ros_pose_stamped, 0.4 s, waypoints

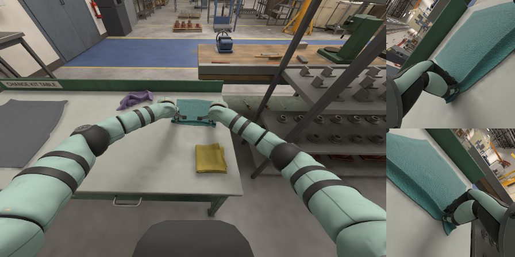R 653 -100 219, 4 0 -100, 100 -8 4, 0, tips 12 30 105, 18 42 105, 4 41 105. L 671 95 219, 4 0 -100, -100 8 -4, 0, tips 13 -29 104, 18 -41 105, 4 -40 105. Base. Head 0 42. Camera 138 0 752, 66 0 -75, 0 -100 0
right_pose: {position: {x: 0.6529, y: -0.1002, z: 0.2186}, orientation: {x: 0.736, y: 0.676, z: 0.014, w: 0.011}}
right_gripper: {position: 0.0000}
right_thumb: {thumb_x: 0.0124, thumb_y: 0.0299, thumb_z: 0.1049}
right_index: {index_x: 0.0179, index_y: 0.0417, index_z: 0.1054}
right_middle: {middle_x: 0.0037, middle_y: 0.0412, middle_z: 0.1048}
left_pose: {position: {x: 0.6711, y: 0.0950, z: 0.2187}, orientation: {x: -0.677, y: 0.736, z: -0.013, w: 0.013}}
left_gripper: {position: 0.0000}
left_thumb: {thumb_x: 0.0125, thumb_y: -0.0291, thumb_z: 0.1045}
left_index: {index_x: 0.0180, index_y: -0.0405, index_z: 0.1050}
left_middle: {middle_x: 0.0037, middle_y: -0.0403, middle_z: 0.1053}
base: {forward: 0.0000, left: 0.0000, turn_left: 0.000}
head: {pan: 0.001, tilt: 0.731}

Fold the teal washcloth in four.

right_pose: {position: {x: 0.6512, y: -0.1012, z: 0.2240}, orientation: {x: 0.734, y: 0.679, z: 0.012, w: 0.011}}
right_thumb: {thumb_x: 0.0183, thumb_y: 0.0699, thumb_z: 0.0806}
right_index: {index_x: 0.0145, index_y: 0.0154, index_z: 0.0892}
right_middle: {middle_x: 0.0044, middle_y: 0.0285, middle_z: 0.0970}
left_pose: {position: {x: 0.6666, y: 0.0961, z: 0.2252}, orientation: {x: -0.680, y: 0.733, z: -0.010, w: 0.011}}
left_thumb: {thumb_x: 0.0184, thumb_y: -0.0681, thumb_z: 0.0816}
left_index: {index_x: 0.0139, index_y: -0.0141, index_z: 0.0878}
left_middle: {middle_x: 0.0045, middle_y: -0.0265, middle_z: 0.0963}
base: {forward: -0.0002, left: 0.0000, turn_left: 0.000}
head: {pan: -0.002, tilt: 0.731}
